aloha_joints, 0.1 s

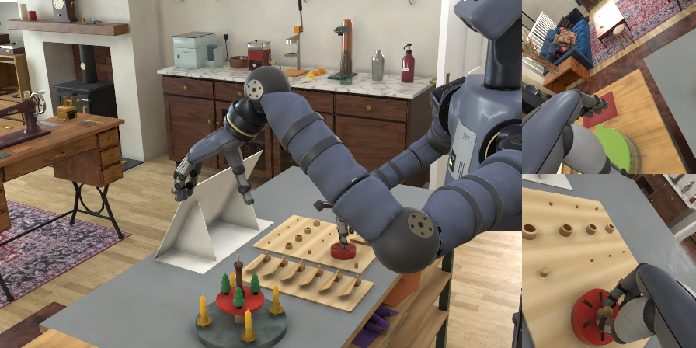R joints -23 58 -14 104 12 -81 119, 300 -519 47, 0 -1 -100, 5 -100 1, 3, tips 15 34 125, 16 60 125, 6 44 72, -10 41 64, -21 39 57. L joints 80 41 -46 91 68 -93 19, 610 225 521, 0 0 -100, -94 34 0, 96, tips 15 12 123, 21 -106 124, 4 -106 125, -13 -107 122, -28 -104 102. Torso joints 907. Base. Camera 511 1235 930, 2 -94 -35, -100 -1 -3
[1.403, 0.722, -0.796, 1.589, 1.180, -1.624, 0.328, 1.00, 0.015, 0.012, 0.123, 0.021, -0.106, 0.124, 0.004, -0.106, 0.125, -0.013, -0.107, 0.122, -0.028, -0.104, 0.102, -0.398, 1.006, -0.237, 1.824, 0.202, -1.417, 2.078, 0.03, 0.015, 0.034, 0.125, 0.016, 0.060, 0.125, 0.006, 0.044, 0.072, -0.010, 0.041, 0.064, -0.021, 0.039, 0.057, 0.907, 0.000, 0.000, 0.000]

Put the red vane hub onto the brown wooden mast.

[1.403, 0.722, -0.796, 1.590, 1.180, -1.625, 0.328, 1.00, 0.015, 0.012, 0.123, 0.021, -0.106, 0.124, 0.004, -0.106, 0.125, -0.013, -0.107, 0.122, -0.028, -0.104, 0.102, -0.398, 1.006, -0.236, 1.824, 0.202, -1.417, 2.079, 0.00, 0.016, 0.043, 0.122, 0.018, 0.050, 0.122, 0.006, 0.044, 0.069, -0.010, 0.041, 0.061, -0.020, 0.040, 0.055, 0.907, 0.000, 0.000, 0.000]
